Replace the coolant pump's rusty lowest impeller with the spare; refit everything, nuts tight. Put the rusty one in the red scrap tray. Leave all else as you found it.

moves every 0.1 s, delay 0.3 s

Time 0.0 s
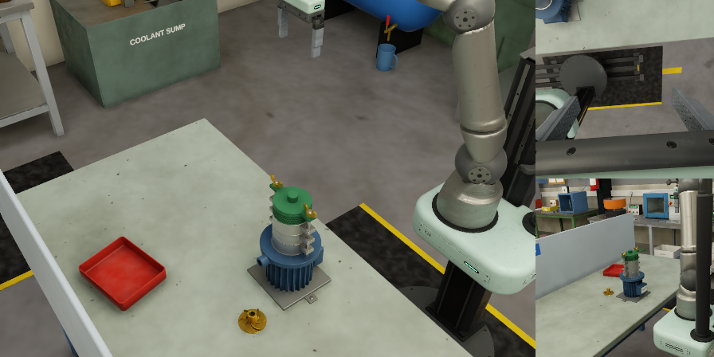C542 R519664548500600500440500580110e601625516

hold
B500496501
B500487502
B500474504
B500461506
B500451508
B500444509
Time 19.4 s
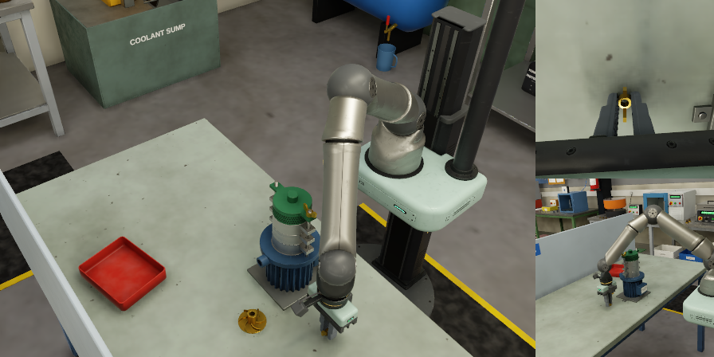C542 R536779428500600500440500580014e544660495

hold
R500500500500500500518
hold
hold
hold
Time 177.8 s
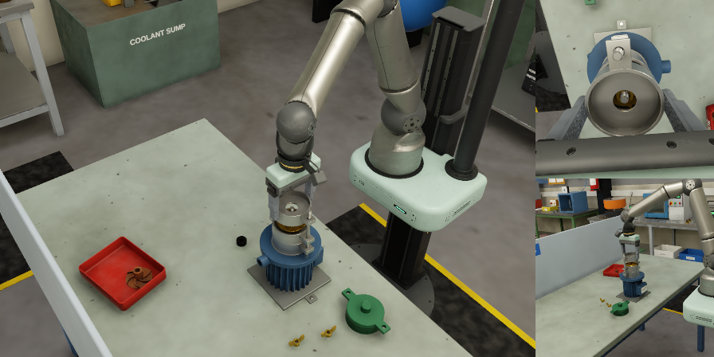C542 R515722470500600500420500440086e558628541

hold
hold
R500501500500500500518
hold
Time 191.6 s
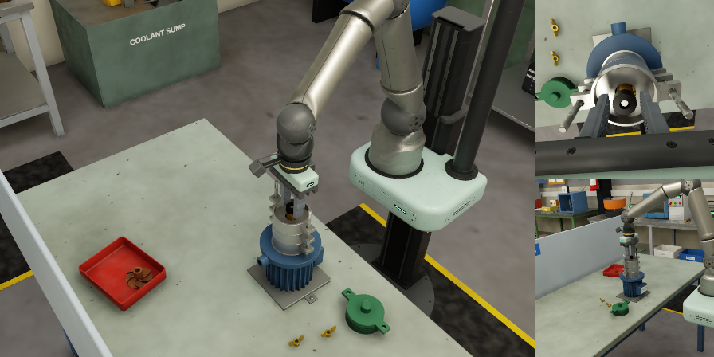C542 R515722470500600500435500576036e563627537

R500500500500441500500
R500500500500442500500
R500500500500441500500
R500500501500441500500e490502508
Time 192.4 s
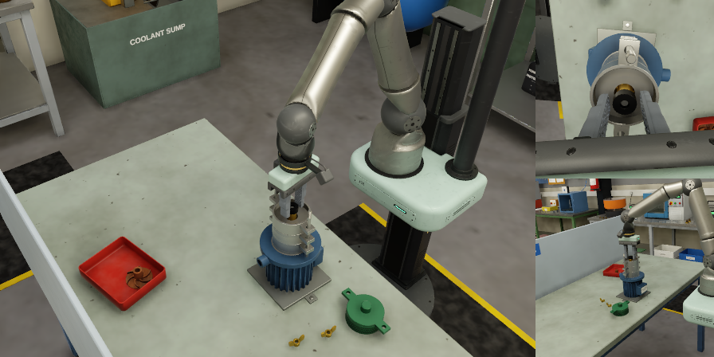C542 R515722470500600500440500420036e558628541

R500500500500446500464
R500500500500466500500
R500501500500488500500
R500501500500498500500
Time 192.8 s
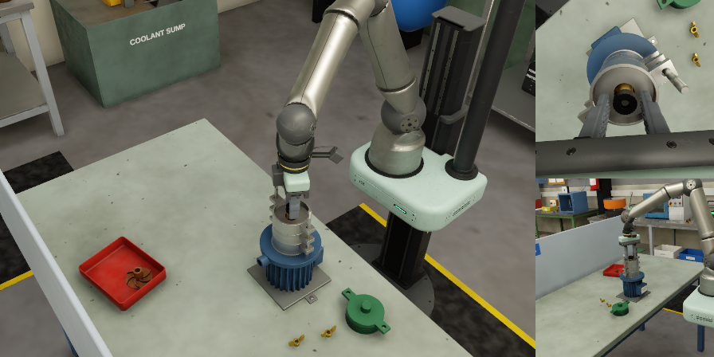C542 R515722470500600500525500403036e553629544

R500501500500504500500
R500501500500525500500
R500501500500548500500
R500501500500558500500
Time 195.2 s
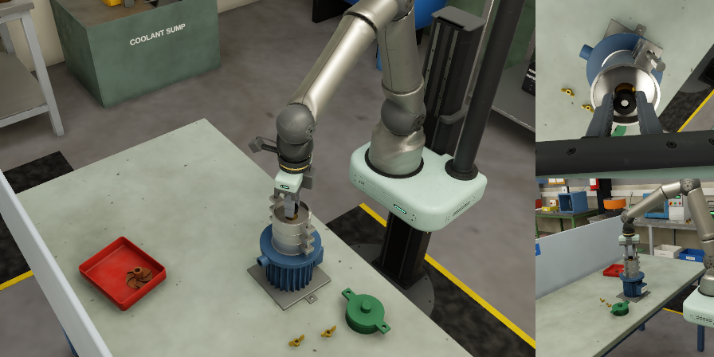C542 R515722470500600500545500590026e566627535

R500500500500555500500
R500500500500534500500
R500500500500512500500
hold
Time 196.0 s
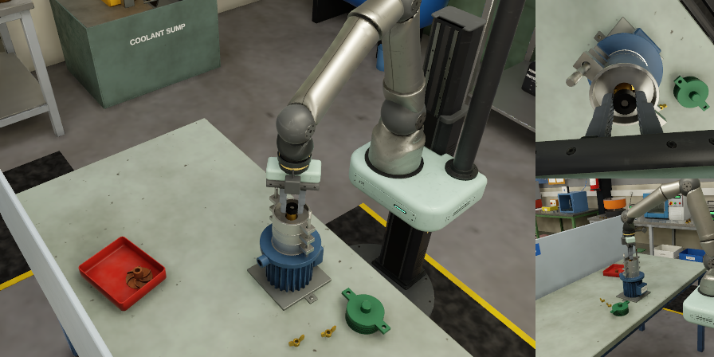C542 R515722470500600500600500491026e569627533

R500500500500475500500
R500500500500453500500
R500500500500443500500
R500500500500441500500
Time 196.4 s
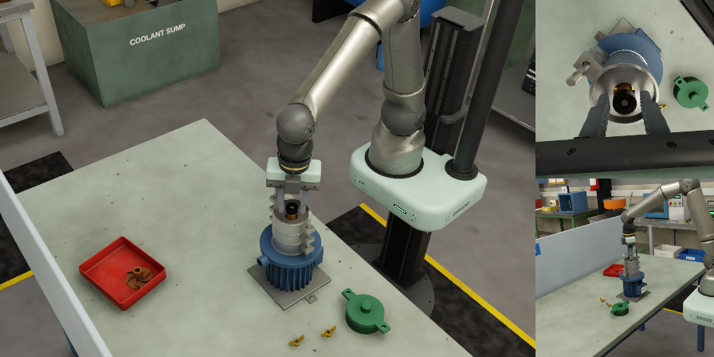C542 R515722470500600500600500493036e569627533

R500500500500441500500
R500500500500441500500e493501505
R500500500500441500500
R499500500500441500500
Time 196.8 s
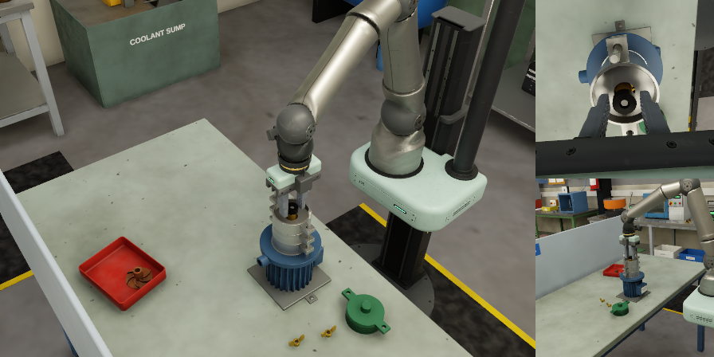C542 R515722470500600500567500574036e567627534

R500500500500441500500
R500500500500441500500
R500500500500442500500
R500501500500441500500
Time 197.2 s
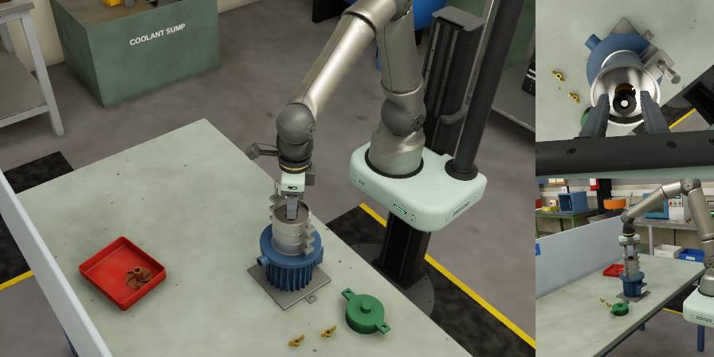C542 R515722469500600500484500599036e564627536

R500501500500441500500
R500500500500441500500
R500500500500441500500
R500500500500441500500e491501506
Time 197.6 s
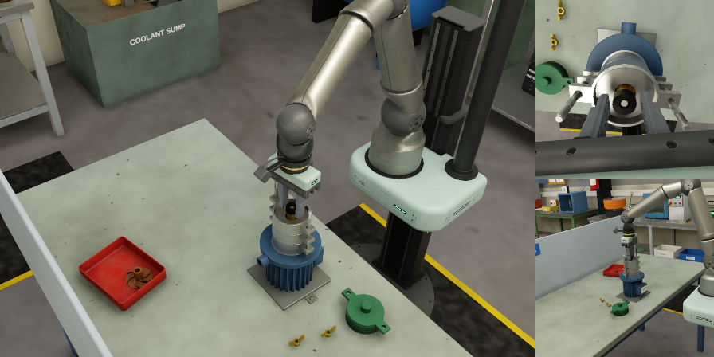C542 R515722470500600500419500559036e563627537

R501500500500441500500
R500500500500441500500
R500500500500441500500
R499500500500441500500
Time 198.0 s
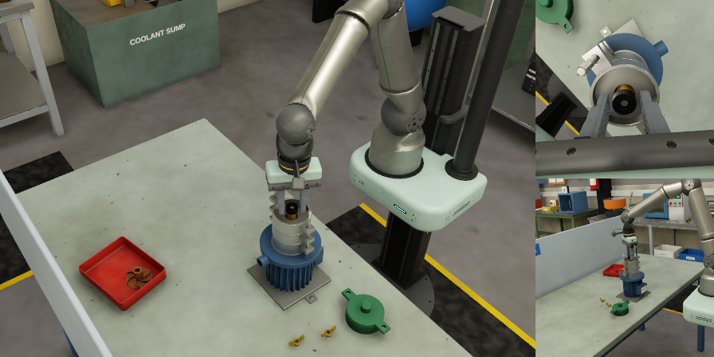C542 R515722469500600500407500464036e559628540

R500500500500442500500
R500500500500442501500
R500500500500441500500e488504510
R500500500500445500464
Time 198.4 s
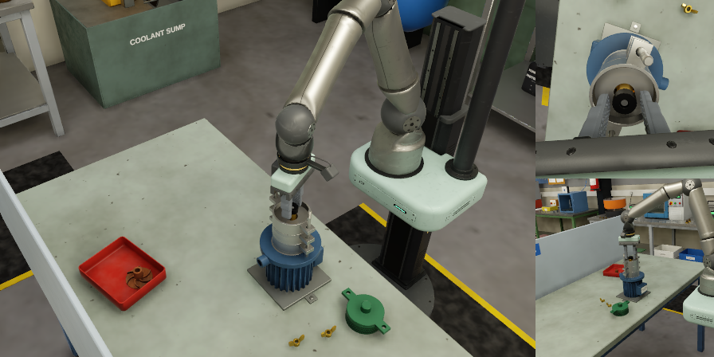C542 R515722470500600500470500405036e556629542

R499500500500466500500
R501500500500488500500
hold
R501500500500504500500
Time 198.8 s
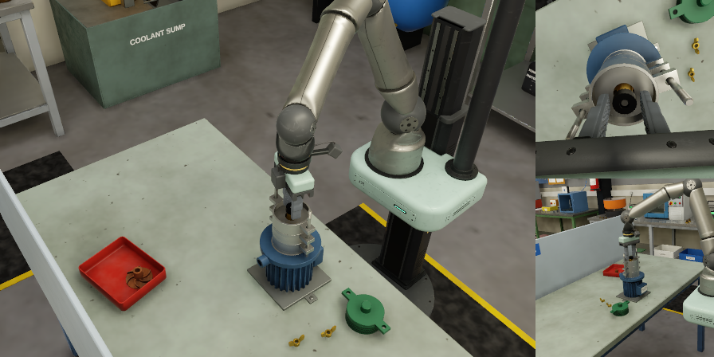C542 R515722469500600500543500410027e552630545

R501500500500525500500
R501500500500547500500
R501500500500557500500
R501500500500560500500
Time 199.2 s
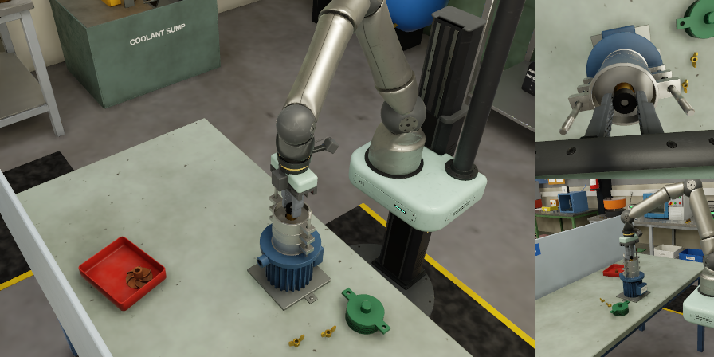C542 R515722469500600500547500412027e552630545

R501500500500560500500
R501500500500559500500
R501500499500559500500
R501500499500560500500
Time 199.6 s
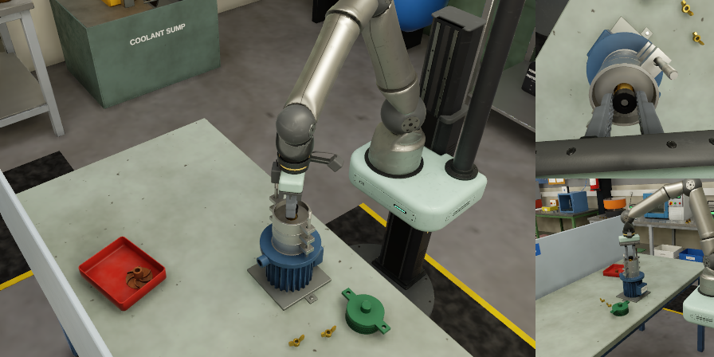C542 R515722470500600500475500403027e556629542

R500500499500560500500
R500500499500559500500
R500500499500559500500
R500500499500559500500
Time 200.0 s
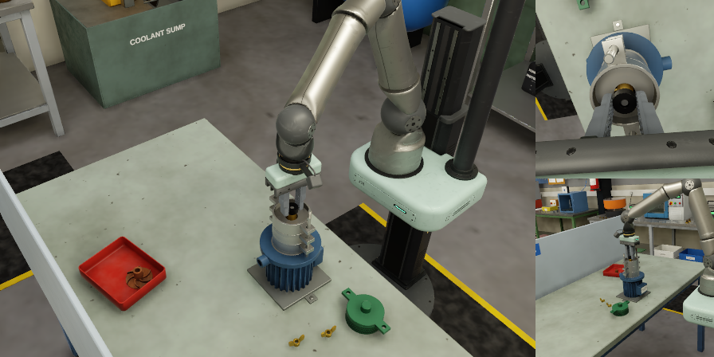C542 R515722470500600500409500459027e560628539

R500500499500559500500
R499500499500559500500
R499500499500559500500
R499500499500559501500
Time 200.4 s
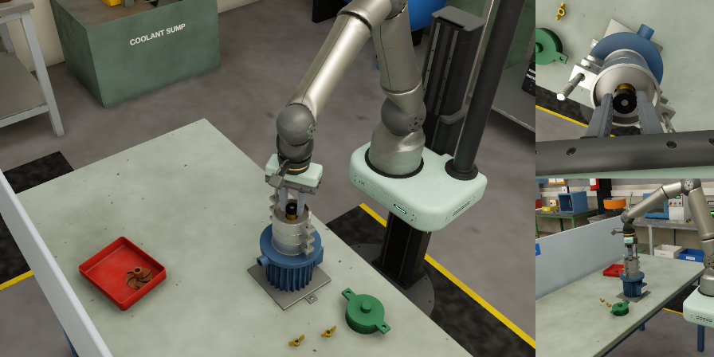C542 R515722470500600500411500545027e563627537

R499500499500559501500
R499500500500559500500e502500499
R499500500500559500500
R499500500500559500500
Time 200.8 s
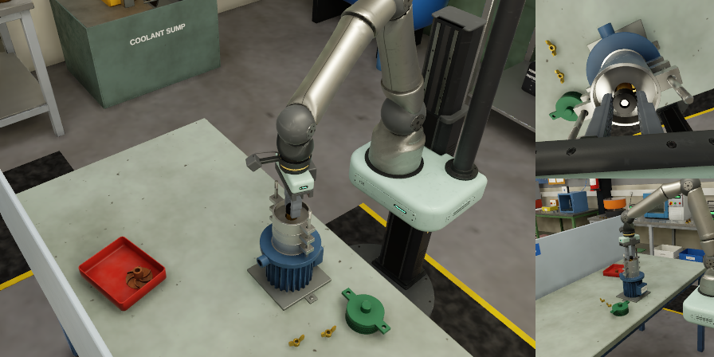C542 R515722470500600500479500598027e565627535

R499500500500559500500
R499500500500559500500
R499500501500560500500
R499500501500555500510
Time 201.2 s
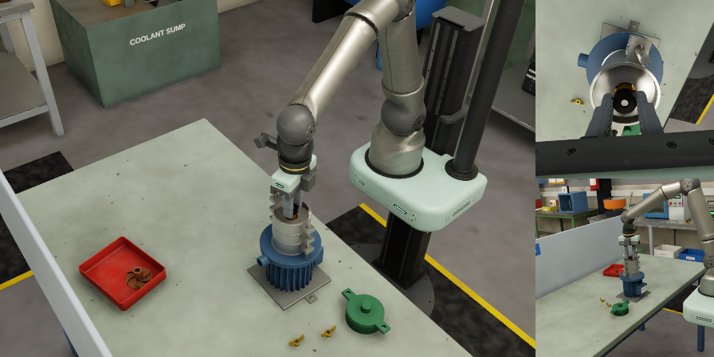C542 R515722469500600500571500570027e567627534

R500500501500534500509
R500500500500512500500
hold
R500500500500496500500
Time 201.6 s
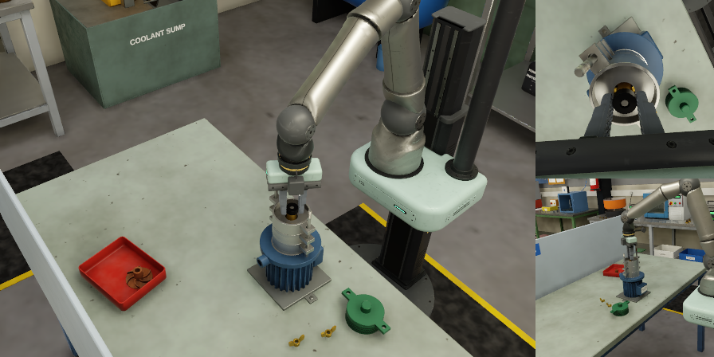C542 R515723469500600500600500501037e568627533

R500500500500475500500
R500500500500452500500
R500500500500443500500
R500500500500442500500
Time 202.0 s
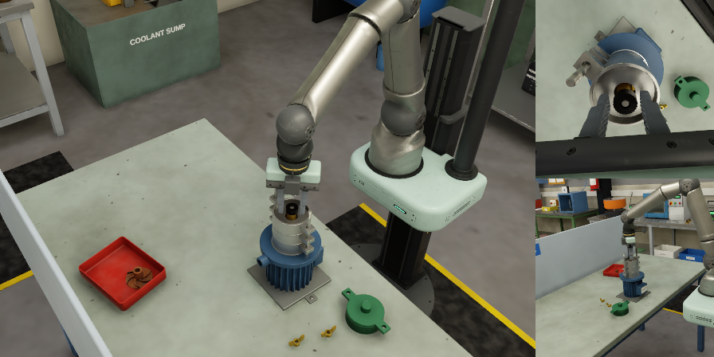C542 R515722469500600500600500498036e568627533

R500500500500441500500
R500500500500440500500
R500500500500441500500
R500500500500442500500e493500505
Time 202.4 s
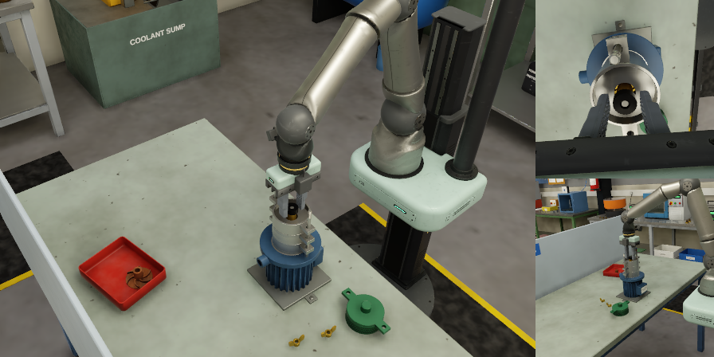C542 R515723470500600500576500565036e567627534

R500500500500441500500
R500500500500441500500
R501500499500441500500
R500500500500441500500
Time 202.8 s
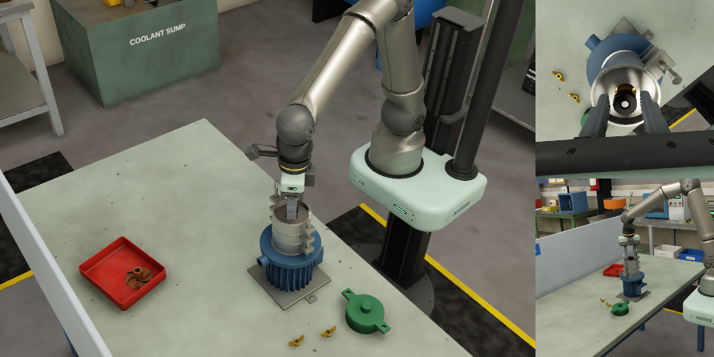C542 R515722469500600500496500600036e565627535

R500500501500441500500
R500500500500441500500
R500500500500441500500
R500501500500442500500
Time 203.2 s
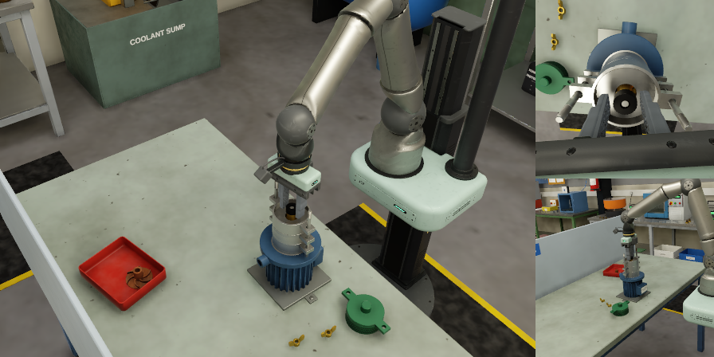C542 R515722469500600500419500559036e563627537

R500500500500441500500e491502507
R500500500500441500500
R500500500500441500500
R500500500500441500500
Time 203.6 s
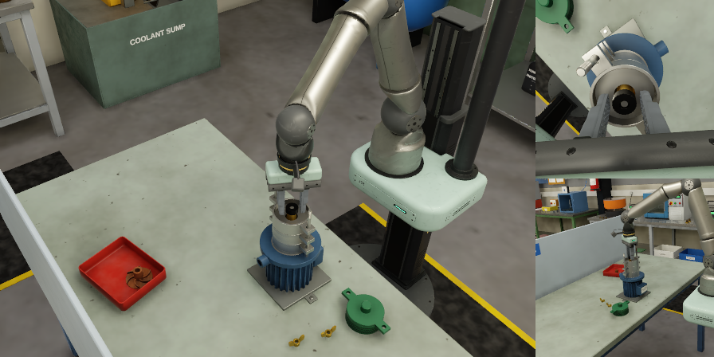C542 R515723470500600500403500475036e560627539

R500500500500441500500
R500500500500442500500
R500500500500442500500
R500500500500445500500
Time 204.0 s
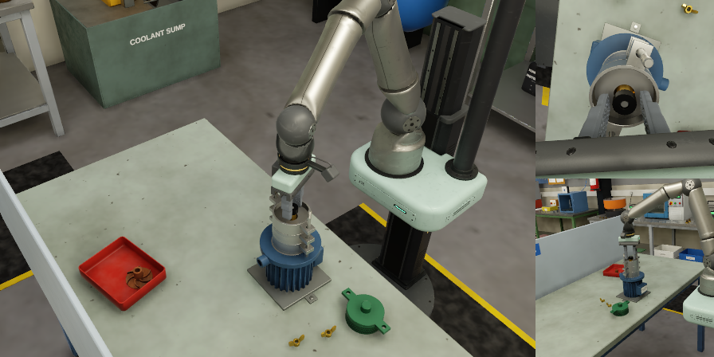C542 R515722470500600500470500405036e556629542

R500500500500465500500
hold
hold
hold
